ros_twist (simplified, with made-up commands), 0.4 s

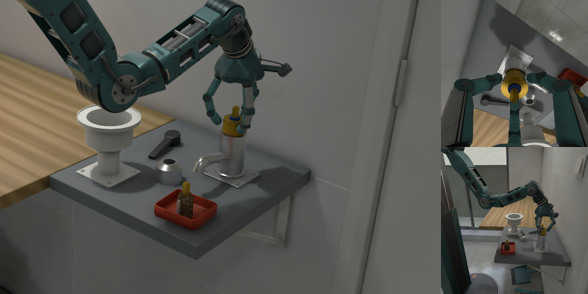R 583 9 1005, 0 0 -100, -98 -19 0, 50, tips 0 -33 152, 29 17 153, -29 17 152. Base. Camera -416 -964 1606, 64 64 -43, 73 -68 8

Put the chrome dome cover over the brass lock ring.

twist: {linear: {x: 0.002, y: -0.001, z: 0.058}, angular: {x: 0.00, y: -0.01, z: 0.49}}
gripper: {position: 0.075}
thumb: {thumb_x: 0.000, thumb_y: -0.017, thumb_z: 0.000}
index: {index_x: 0.013, index_y: 0.006, index_z: 0.000}
middle: {middle_x: -0.013, middle_y: 0.008, middle_z: 0.003}
cmd_vel: {linear: {x: 0.000, y: 0.000}, angular: {z: 0.000}}
